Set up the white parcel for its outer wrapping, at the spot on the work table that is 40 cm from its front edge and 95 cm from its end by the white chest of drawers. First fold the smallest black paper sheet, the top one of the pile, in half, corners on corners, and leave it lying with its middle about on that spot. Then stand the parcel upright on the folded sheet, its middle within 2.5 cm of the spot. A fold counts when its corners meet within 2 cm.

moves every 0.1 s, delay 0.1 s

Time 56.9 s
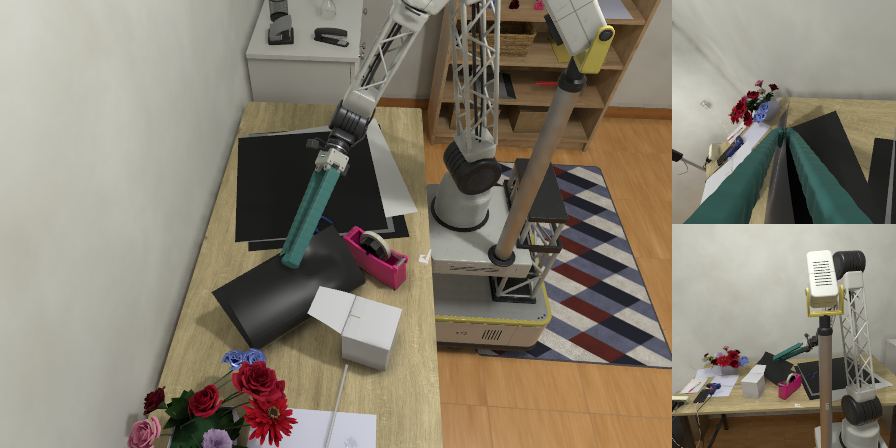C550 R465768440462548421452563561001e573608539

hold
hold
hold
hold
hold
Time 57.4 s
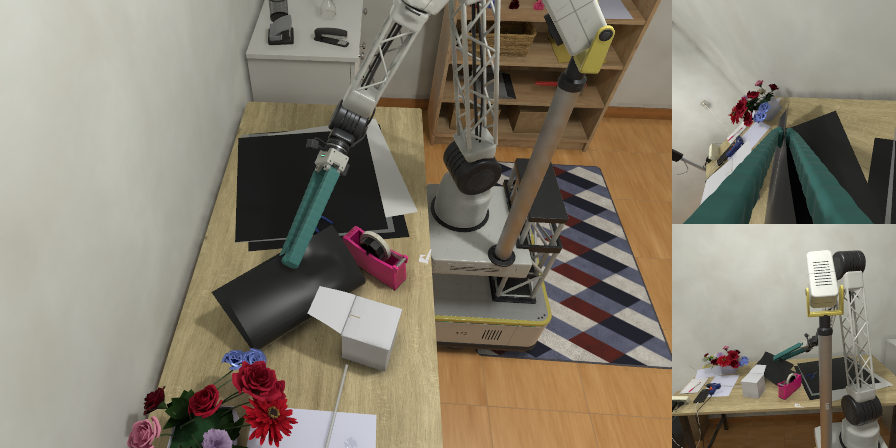C550 R465768440462548421452563561001e573608539

hold
hold
hold
hold
hold
hold
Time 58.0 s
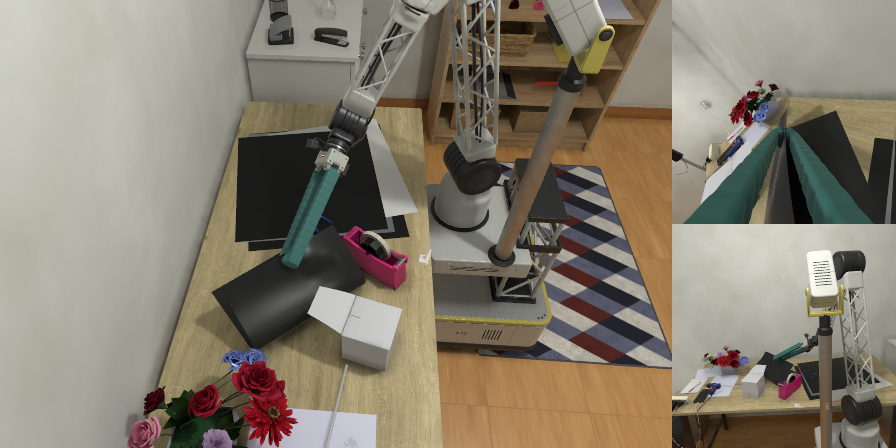C550 R465768440462548421452563561001e573608539

hold
hold
hold
hold
hold
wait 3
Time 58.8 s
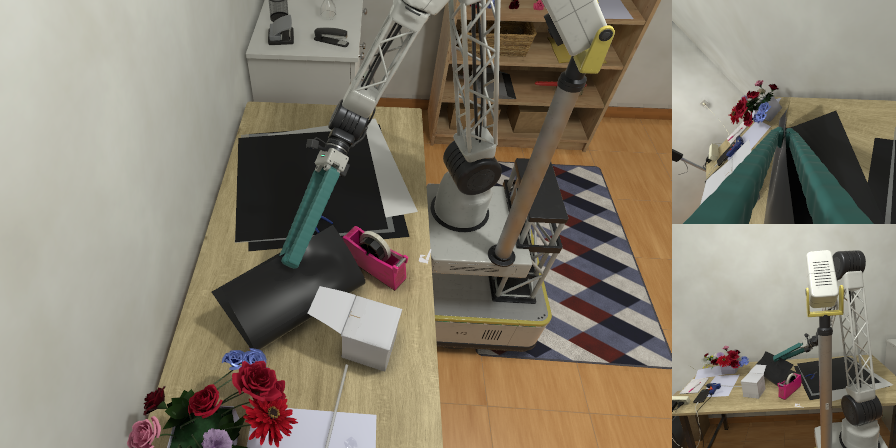C550 R465768440462548421452563561001e573608539

hold
hold
hold
hold
hold
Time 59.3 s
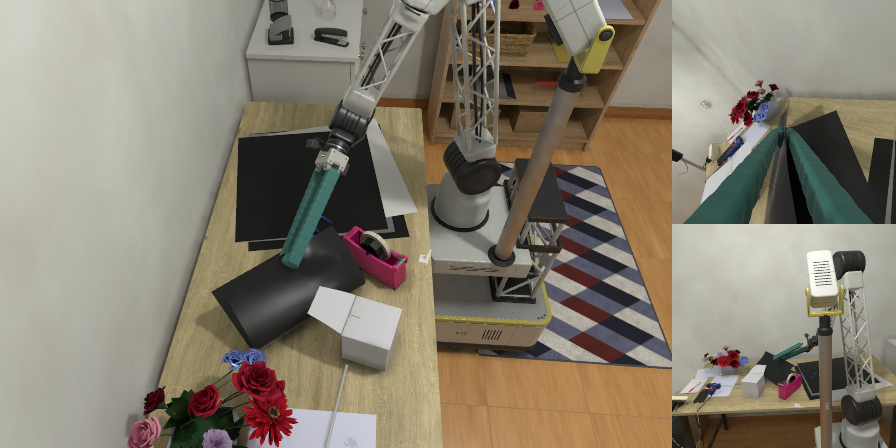C550 R465768440462548421452563561001e573608539

hold
hold
hold
hold
hold
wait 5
